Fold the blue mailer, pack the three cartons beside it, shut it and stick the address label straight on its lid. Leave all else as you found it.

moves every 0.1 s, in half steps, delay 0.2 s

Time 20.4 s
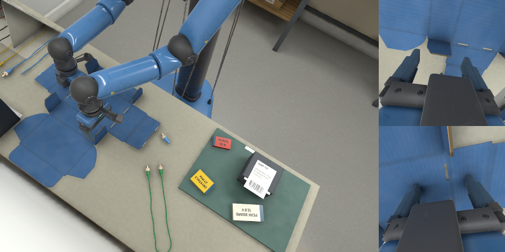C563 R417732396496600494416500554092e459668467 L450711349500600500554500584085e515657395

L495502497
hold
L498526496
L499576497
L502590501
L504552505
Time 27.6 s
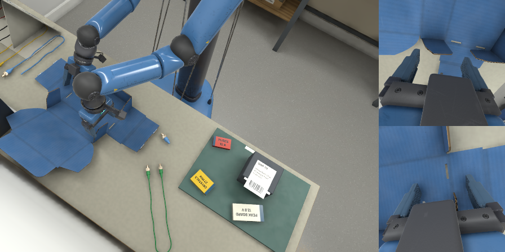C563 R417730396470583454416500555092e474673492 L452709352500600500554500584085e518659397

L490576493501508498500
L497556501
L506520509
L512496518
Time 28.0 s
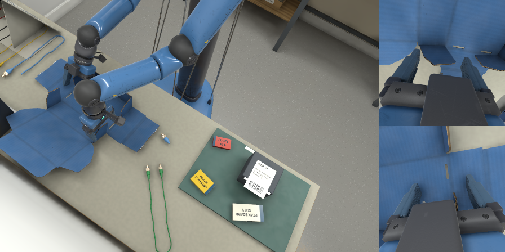C563 R417730396470583454416500555092e474673492 L452719352500600500557499582085e517658396

L517488524
L521486526
L521490529
L522494532506500495500
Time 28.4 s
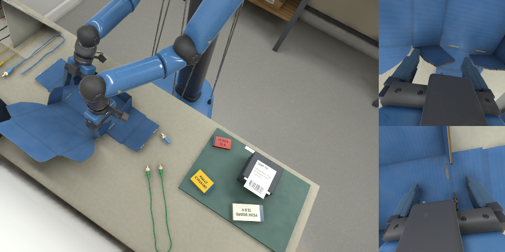C563 R417730396470583454416500555092e474673492 L455716356499600499557501582086e521662400

L523496533511500491500
L523502533510500492500
L523506530508500496500
L521510526
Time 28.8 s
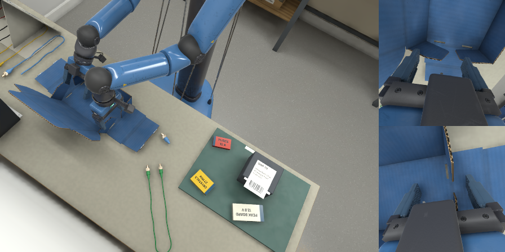C563 R417730396470583454416500555092e474673492 L459714363502600503556496583086e525664404

R503520499 L517512521501500498492
R501512498506502495500 L510518514496500502500
R497502498513506492492 L502524504492500504500
R485500504517504490500 L502522501
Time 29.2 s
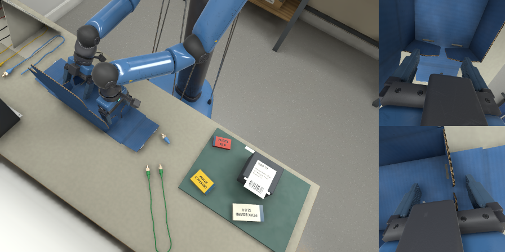C563 R418730396471584455417500555093e473673491 L463715368501600502556498583085e530667408

R474500513515500489500 L503520502500500500492
R478500511510500492500 L503518502501500498493
hold
R498498499501500498492
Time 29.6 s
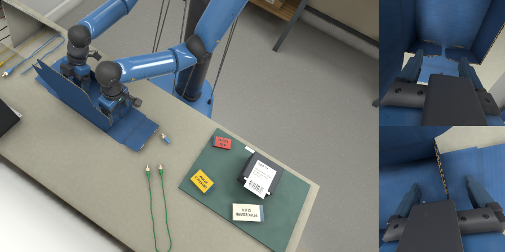C563 R414730398476590465417500556084e470673486 L462716368500600500556500583070e531668408

R500500500500500500500
R498500499500500500492
hold
R498502499500500500492
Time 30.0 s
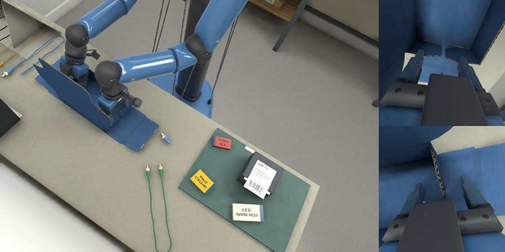C563 R414730398476591465418500557068e470673486 L462716368500600500556500583070e531668408

hold
R500500500500500500492
R498500499
R498502499500500500492
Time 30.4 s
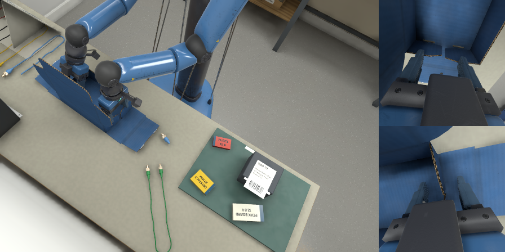C563 R414730398476591465418500557052e470673486 L462716368500600500556500583070e531667408

hold
R498500499500500500492
hold
R498502499500500500492
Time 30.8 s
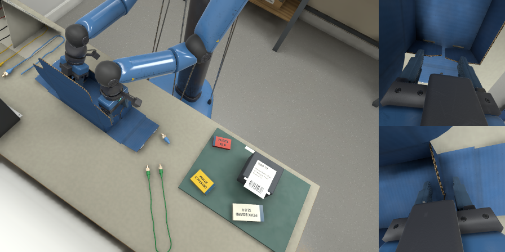C563 R414730398476591465418500557036e470673486 L462716368500600500556500583070e530667408

hold
R501500498500500500492
hold
R498502499500500500492
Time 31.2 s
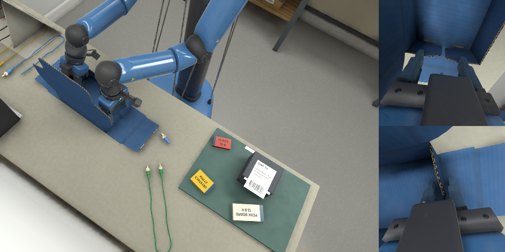C563 R414730398476590465418500557020e470673486 L462716368500600500556500583070e530667408

hold
R498500499501500498495
hold
R498500499500500500497
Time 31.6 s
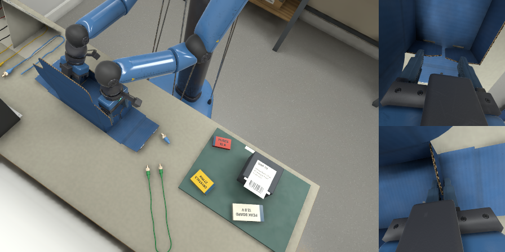C563 R414730398476591465418500557007e470673486 L462716368500600500556500583070e530668408

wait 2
R498502499500500500500
R498506499
R498512499
hold
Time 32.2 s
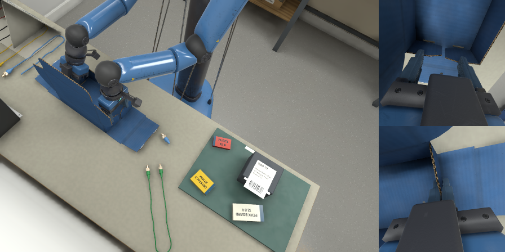C563 R414730398476591465418500557007e470673486 L462716368500600500556501583070e530667408

R498514499
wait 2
L525496505501486498494
L546480507500468500500
L546486490501444503492
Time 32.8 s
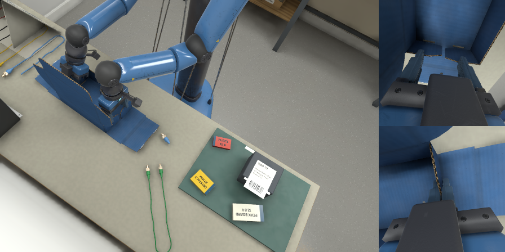C563 R414730398476590465418500557007e470673486 L463716368500600500555501583070e532668409

L538504473501420503492
L537516460499410504500
L540520452499410504492
L543520452501410503500
